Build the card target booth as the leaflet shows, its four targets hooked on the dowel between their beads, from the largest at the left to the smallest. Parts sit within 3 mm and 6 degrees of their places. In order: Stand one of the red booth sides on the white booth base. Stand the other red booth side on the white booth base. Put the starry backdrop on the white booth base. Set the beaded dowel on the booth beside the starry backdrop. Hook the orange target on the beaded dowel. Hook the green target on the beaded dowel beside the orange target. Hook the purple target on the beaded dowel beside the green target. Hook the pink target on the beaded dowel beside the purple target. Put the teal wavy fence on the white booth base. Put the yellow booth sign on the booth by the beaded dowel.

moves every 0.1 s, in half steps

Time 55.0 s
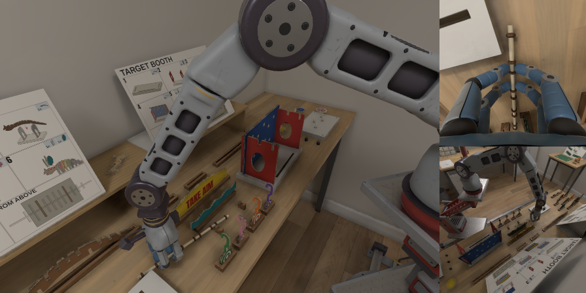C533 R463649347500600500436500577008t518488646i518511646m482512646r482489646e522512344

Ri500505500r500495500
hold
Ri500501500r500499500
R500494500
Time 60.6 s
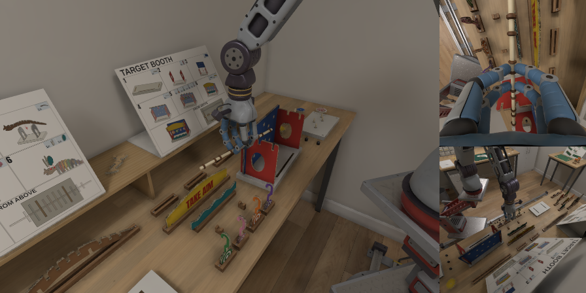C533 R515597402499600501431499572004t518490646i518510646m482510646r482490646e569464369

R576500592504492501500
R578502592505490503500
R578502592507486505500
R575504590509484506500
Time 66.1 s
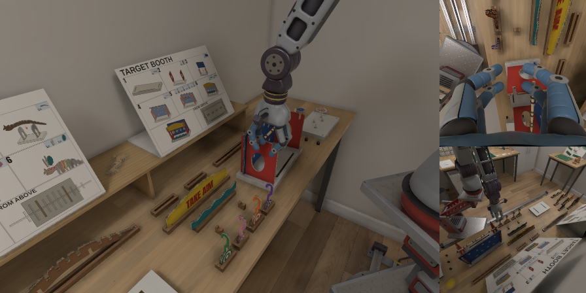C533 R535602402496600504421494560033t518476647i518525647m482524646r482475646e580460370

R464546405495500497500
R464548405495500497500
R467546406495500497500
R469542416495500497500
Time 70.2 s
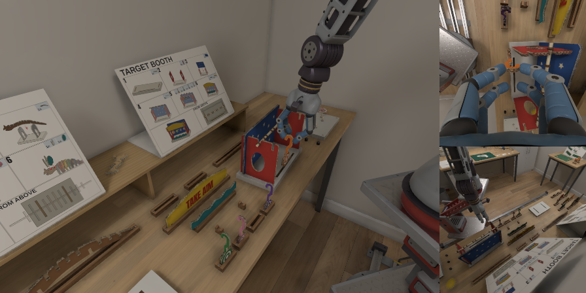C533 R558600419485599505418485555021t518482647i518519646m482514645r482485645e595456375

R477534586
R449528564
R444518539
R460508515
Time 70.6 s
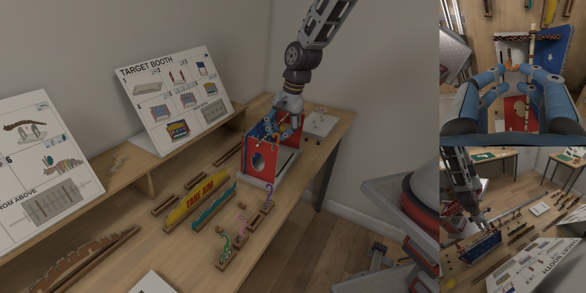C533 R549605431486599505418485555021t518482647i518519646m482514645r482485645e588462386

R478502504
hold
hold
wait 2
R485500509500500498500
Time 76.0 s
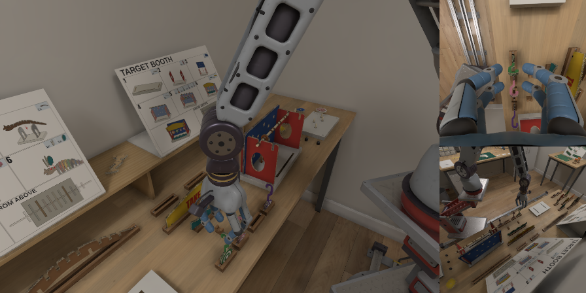C533 R502617344500600500421500561033t518476647i518524647m482524646r482476646e550473343

R500498502500500500500
hold
hold
hold
R505506507503500506500
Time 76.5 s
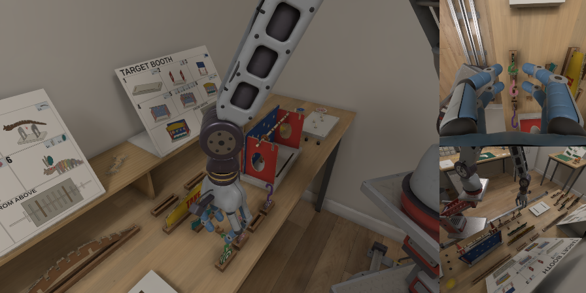C533 R502616344500600500421500561033t518476647i518524647m482524646r482476646e551473343

R513512516504500511500
R518516523503498518500
R519518525502498520500
R516524519501498518500
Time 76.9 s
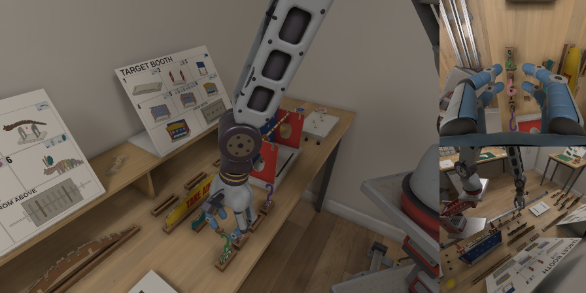C533 R505619348490599502421490560033t518476647i518524647m482524646r482476646e552472344

R511530514498498513500t500502500i500497499m500499500r500502500
R505534507t500506500i500494499m500495500r500505500
R503530504
R500520498t500504500i500496500m500495500r500505500
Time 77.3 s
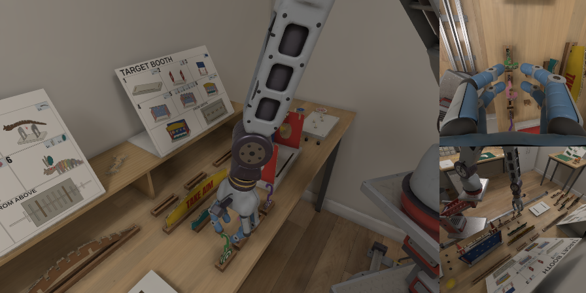C533 R506626350484599501421487559024t518480647i518520646m482521647r482479647e548475346

Rt500503499i500497499m500497499r500504499
Rt500504498i500494498m500495498r500505498
hold
Rt500505499i500494498m500496499r500504499
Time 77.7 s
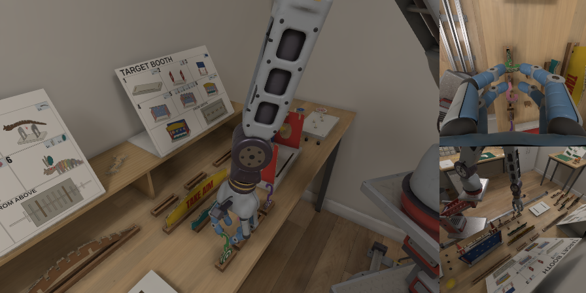C533 R506627350484599501421487559021t518482646i518519646m482516645r482485645e548476346

hold
Rt500504499
R500488500
R500468500
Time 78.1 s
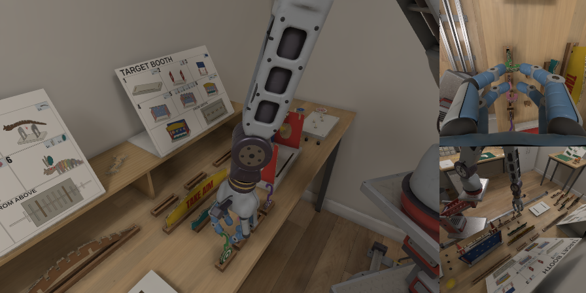C533 R506625350484599501421487559021t518482646i518519646m482514645r482487645e548475346

R503440504
R505414507
R513400518500498500500
R524400530500496500500
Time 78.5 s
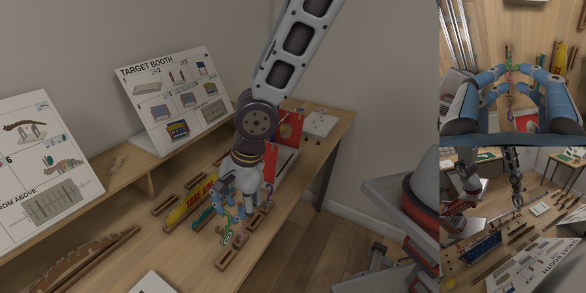C533 R508608352484599501420486559021t518482646i518519646m482514645r482487645e561465346

R539414548500494498500
R554432563
R565454578500496498500
R572474582
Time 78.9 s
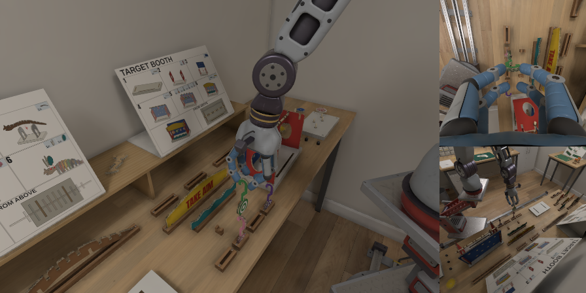C533 R519595365484599500418487556021t518482646i518519646m482514645r482487645e579456351

R574490584500498500500
R576500584
R577504586
R577508586502498498500
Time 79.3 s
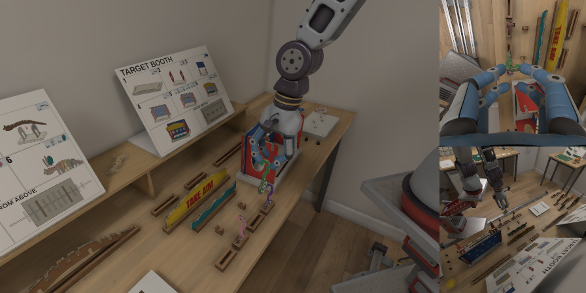C533 R534595382484599500418487556021t518482646i518519646m482514645r482487645e588453357

R577510586
R575510586
R573510588
R565512592
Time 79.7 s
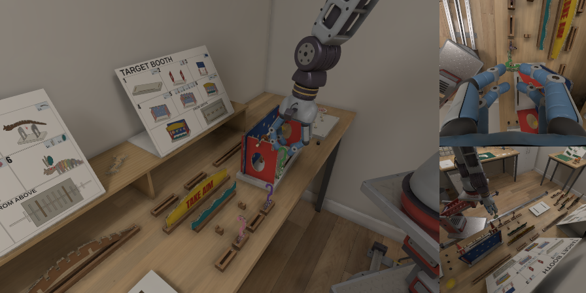C533 R549597399484599500417487555021t518482646i518519646m482514645r482487645e593453365

R556514597502498500500
R545516604
R532518608
R516520611
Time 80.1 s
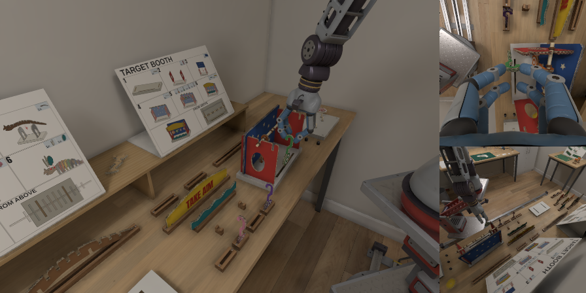C533 R558600420484599500417487554021t518482646i518519646m482514645r482487645e595457377

R504522611
R491524607
R486520590
R484516568
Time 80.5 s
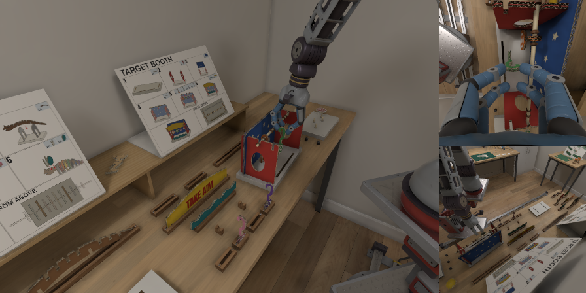C533 R557604440485599500417487554021t518482646i518519646m482514645r482487645e592464391

R489508543
hold
hold
hold
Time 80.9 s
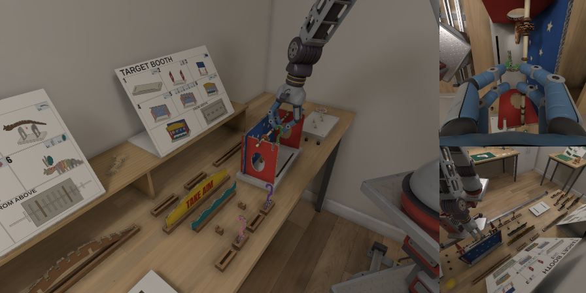C533 R556605444485599500417487554021t518482646i518519646m482514645r482487645e591466395

hold
R500500500
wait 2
R498498500501500496500
R492498501505500493500
R481498508
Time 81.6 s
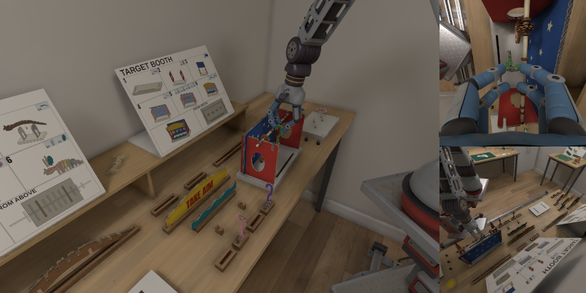C533 R555605444487599502417488554021t518482646i518519646m482514645r482487645e590466394

R474500515
R475506517498502500500
R482514513
R491520508496500503500
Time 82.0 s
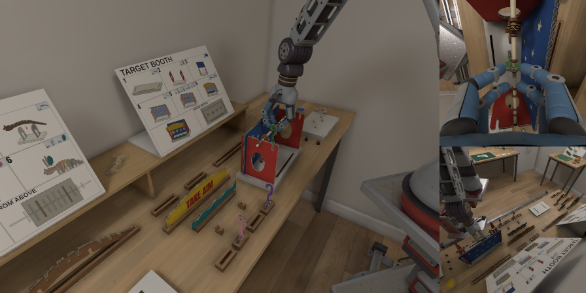C533 R551606447488599502417489555021t518482646i518519646m482514645r482487645e587468396

R499520504
R502514502498500502500
hold
hold
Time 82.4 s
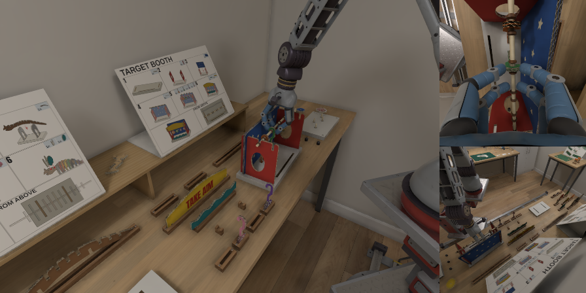C533 R550609447486599500417488555021t518482646i518519646m482514645r482487645e586470398

hold
Rt500502499i500497499
R500502500t500499500i500499500
R500502498i500501500m500501500r500499500
R502502498
Rt500499500i500502500m500502500r500498500
